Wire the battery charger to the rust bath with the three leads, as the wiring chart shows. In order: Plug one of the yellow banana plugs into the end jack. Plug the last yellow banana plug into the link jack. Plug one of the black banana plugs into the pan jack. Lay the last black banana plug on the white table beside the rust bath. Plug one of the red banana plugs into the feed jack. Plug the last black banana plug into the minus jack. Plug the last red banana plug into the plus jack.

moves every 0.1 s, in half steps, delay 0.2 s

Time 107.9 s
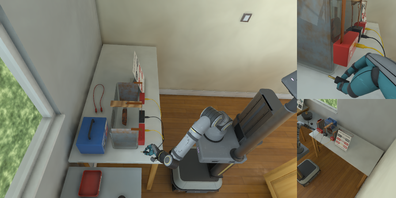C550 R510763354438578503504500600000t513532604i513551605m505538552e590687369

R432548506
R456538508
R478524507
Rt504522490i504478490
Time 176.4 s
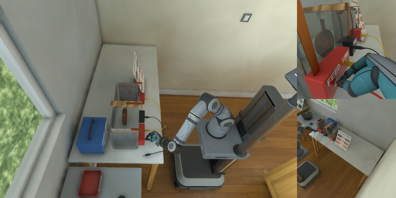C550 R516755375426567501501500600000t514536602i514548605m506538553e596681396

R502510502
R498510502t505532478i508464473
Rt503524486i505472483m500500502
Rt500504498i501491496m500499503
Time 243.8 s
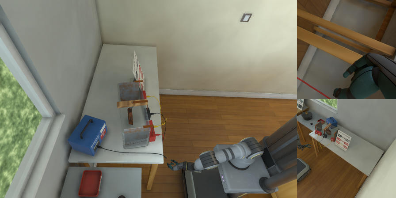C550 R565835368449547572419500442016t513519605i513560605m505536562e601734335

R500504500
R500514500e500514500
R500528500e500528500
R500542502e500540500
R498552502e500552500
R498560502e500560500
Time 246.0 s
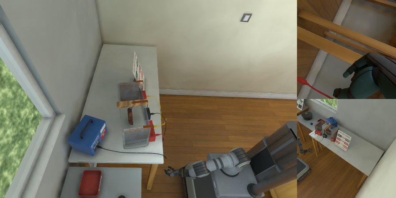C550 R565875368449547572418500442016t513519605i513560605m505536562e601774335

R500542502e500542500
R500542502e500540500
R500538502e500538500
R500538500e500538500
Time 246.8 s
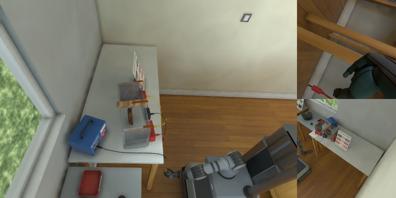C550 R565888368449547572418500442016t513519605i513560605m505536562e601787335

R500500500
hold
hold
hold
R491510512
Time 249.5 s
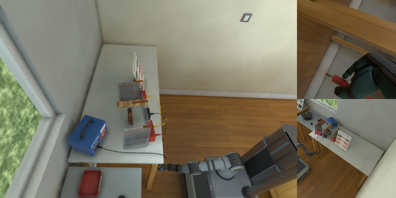C550 R548900388449546573418502442013t513521605i513557605m505537563e601801347

hold
Rt500505500i500495500
Rt500505500i501495500
Ri501495500
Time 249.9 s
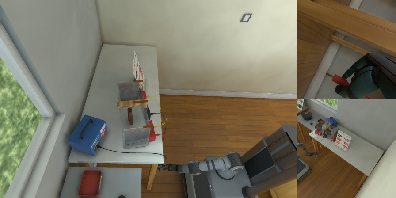C550 R549900388449546573418502442005t513527605i513553605m505537563e601801347

Rt500504499i500495499
Rt501512495i502488495m500500498
Rt502520491i503481491m500500497
Rt503521491i504481491
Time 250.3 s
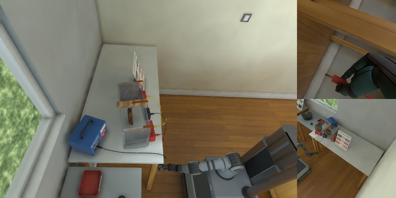C550 R549900388449546573418502442002t513528605i513550606m505537562e601801347

Ri504481492m500500497
Rt502520492
Rm500500497
Ri504480491
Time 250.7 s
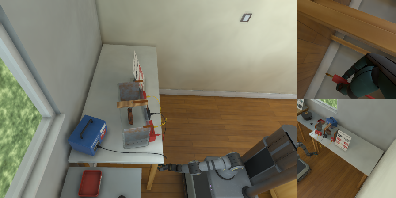C550 R549900388449546573418502442001t513530604i513550605m505537559e601801347

hold
Rm500500498
hold
R502496498498502498500
R504492494492504496500m500500498
R511484487483508491500
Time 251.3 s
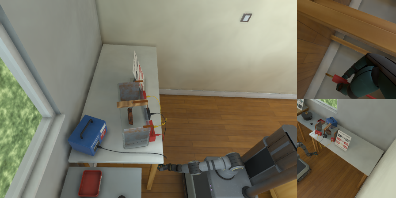C550 R549900388449546573418502442001t513530604i513550605m505537556e601801347

R515476479473512488500
R524468471465514484500m500501498
R526464467461516482500
R528462468459518482500
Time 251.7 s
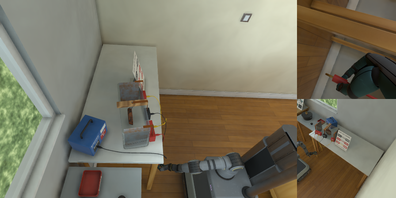C550 R551897385456558569415500447001t513530604i513550605m505537554e599793347

R526464467457518481500
R526462469457520481500
R526460469457520483500
R526458473459524486500
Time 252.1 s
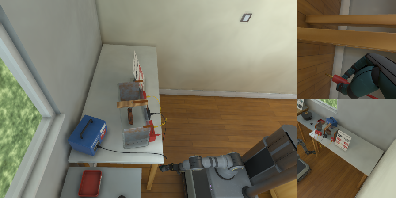C550 R557891378472578555410498457002t513530604i513550605m505538552e598779349

R524458473459526488500
R521456477461528490500
R521454477460528492500
R521452481462532496500
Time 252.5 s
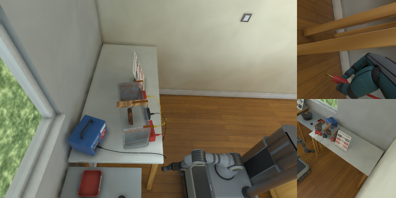C550 R561886374483590541405496470002t513530604i513550605m505538552e600766354

R521450483464534498500
R519450485466536500500
R517450485468536500500
R517450489468538502500
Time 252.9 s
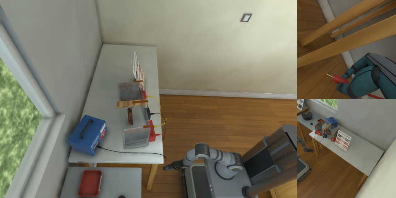C550 R564878370491597524401493489002t513530604i513550605m505538552e604756359

R515450489470540504500
R515450491472540504500
R515448491474540504500
R515448491474540504500
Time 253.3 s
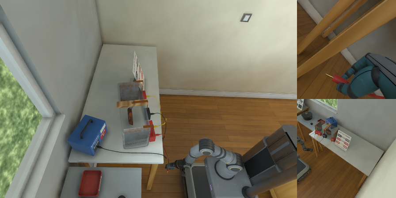C550 R567870368493599509401492513002t513530604i513550605m505538552e609748362

R512448493476542507500
R512448493476542507500
R512446495477544509500
R512444495479544509500
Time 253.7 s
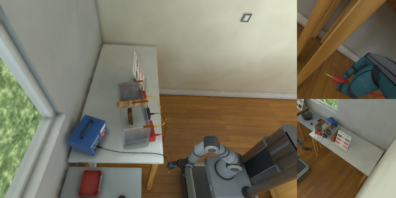C550 R569861366490599496407492536002t513530604i513550605m505538552e615740363

R510444495481544509500
R510444495481544509500
R510444495483544509500
R508444496485546509500
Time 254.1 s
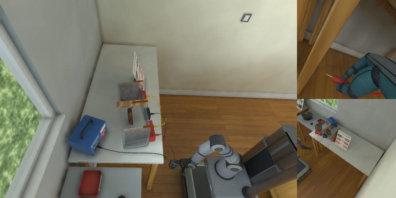C550 R571851365482598487422494562002t513530604i513550605m505538552e621733360

R506444494487546509500
R506444496487546509500
R506442496489546509500
R506442498491548510500t504520492
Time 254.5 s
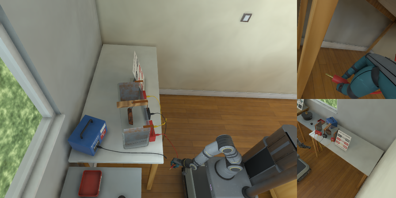C550 R572841364473595486441495580002t513530604i513550605m505538552e629727355

R506442498493548510500
R504442498493548510500
R502440498496548508500
R502440498496548508500
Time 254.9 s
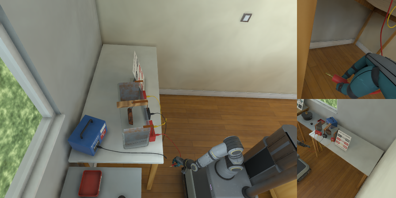C550 R573832364464593490465496593002t514530604i513550605m505538552e638722351

R502442500498550508500
R502442500498550508500
R502444500498550508500
R502444498496548508500
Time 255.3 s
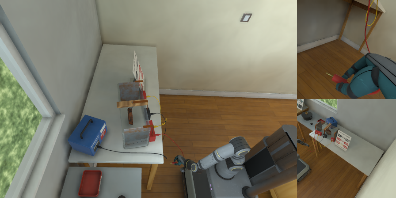C550 R573822364458591499492497600002t514530604i513550605m505538552e644720350

R500446498496544508500
R500452500498538508500
R500462500498530506500
R500476500500522504500
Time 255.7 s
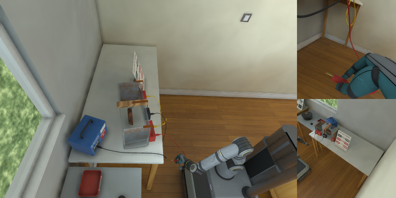C550 R573813364455589508517499599002t514530604i513550605m505538552e647719349

hold
hold
R500498500
hold
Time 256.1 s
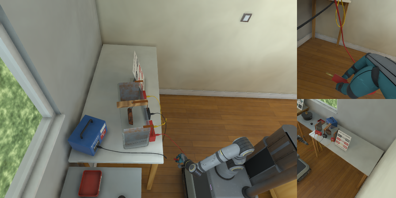C550 R573811364454588511524500597002t514530604i513550605m505538552e647719349

Rt502520492
hold
R500494502e498494504
R500486502e498484504
R500472502e498470502
R498460500e498458500
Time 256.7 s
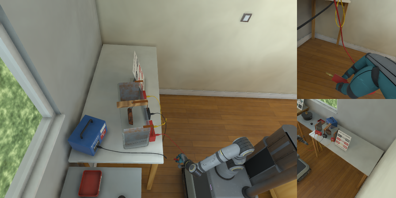C550 R573810364454588511524500597002t514530604i513550605m505538552e647718349

R498446500e502450500
R498434500e508444500
R500434502e510444501
R500438502e506444500
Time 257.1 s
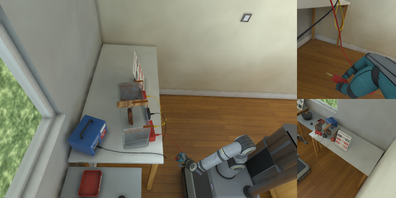C550 R573803364454588511524500597002t514530604i513550605m505538552e647711349

R500444502e502446500
R500448502t501519492e498446500
R500446502e500446500
R500446500e500446500
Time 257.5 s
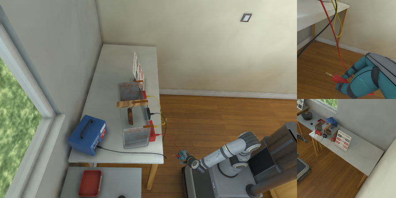C550 R573793364454588511524500597002t514530604i513550605m505538552e648702349

R500446500e500446500
R500444500e500446500
R500446502e498446500
R500446502e500444500
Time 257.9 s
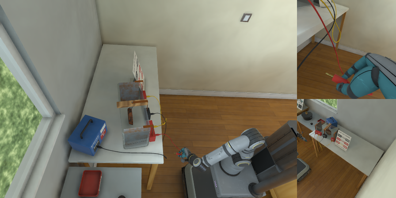C550 R573783364454588511524500597002t513530604i513550605m505538552e648693349

R498446502e498444500
R498446500e498444500
R498444500e500444500
R500446500e500446500
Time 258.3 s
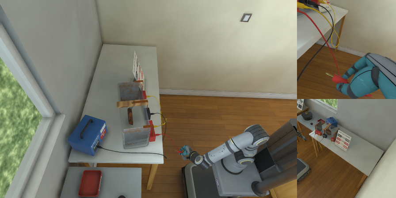C550 R573774364454588511524500597002t513530604i513550605m505538552e648684349

R500446502e500446500
R500444502e502446500
R500446502e500446500
R500448500e498446500
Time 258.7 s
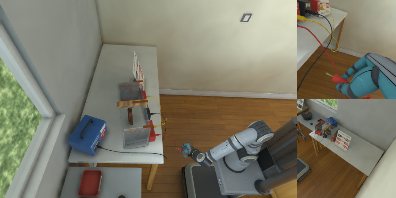C550 R573767364454588511524500597002t513530604i513550605m505538552e648675349

R500458500e490448499
R498470500e490458499
R498482502
hold
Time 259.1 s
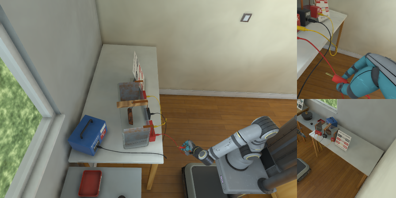C550 R573758364454588511524500597002t513530604i513550605m505538552e647666349

hold
hold
hold
hold
